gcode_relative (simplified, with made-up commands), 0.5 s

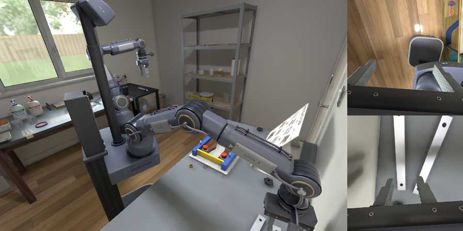R 278 -764 106, 0 0 -100, -54 84 0, 43. L 310 318 415, 0 0 -100, 0 -100 0, 110. Base. Camera -112 -847 653, 44 78 -44, 85 -52 -6

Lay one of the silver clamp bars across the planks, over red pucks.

T1 G91 G1 X-2.2 Y-11.4 Z-63.3 A0.0 B0.0 C-3.5 S43.3
T2 G91 G1 X0.2 Y-0.1 Z0.0
